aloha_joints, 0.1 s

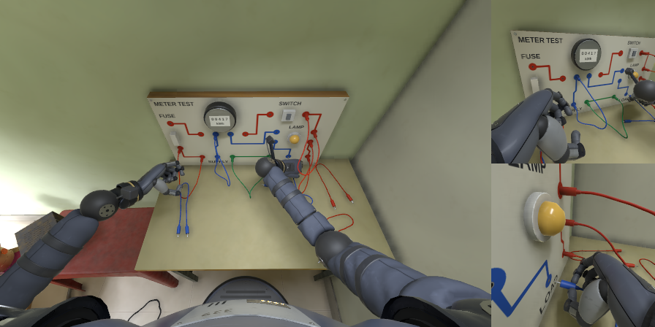R joints 27 2 -34 69 -38 -91 133, 621 -198 55, 56 -13 -82, -5 -99 12, 2, tips 18 34 106, 20 56 107, 6 45 63, -10 43 56, -22 42 51. L joints -15 51 -4 124 60 -31 30, 450 202 192, 19 -67 -72, -97 0 -26, 17, tips 17 -24 107, 17 -69 108, 6 -43 74, -10 -40 66, -21 -39 60. Torso joints 749. Base. Head 0 52. Camera 126 0 694, 62 0 -78, 0 -100 0
[-0.258, 0.882, -0.074, 2.171, 1.054, -0.541, 0.530, 0.17, 0.017, -0.024, 0.107, 0.017, -0.069, 0.108, 0.006, -0.043, 0.074, -0.010, -0.040, 0.066, -0.021, -0.039, 0.060, 0.476, 0.031, -0.596, 1.211, -0.672, -1.590, 2.313, 0.02, 0.018, 0.034, 0.106, 0.020, 0.056, 0.107, 0.006, 0.045, 0.063, -0.010, 0.043, 0.056, -0.022, 0.042, 0.051, 0.749, 0.000, 0.000, 0.000, 0.000, 0.901]

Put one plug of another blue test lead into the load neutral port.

[-0.258, 0.882, -0.074, 2.170, 1.056, -0.540, 0.529, 0.18, 0.017, -0.025, 0.107, 0.017, -0.069, 0.108, 0.006, -0.043, 0.074, -0.010, -0.040, 0.066, -0.021, -0.039, 0.059, 0.507, 0.000, -0.579, 1.141, -0.674, -1.617, 2.331, 0.00, 0.018, 0.042, 0.102, 0.020, 0.050, 0.103, 0.006, 0.045, 0.062, -0.010, 0.043, 0.056, -0.021, 0.042, 0.051, 0.749, 0.000, 0.000, 0.000, -0.001, 0.901]
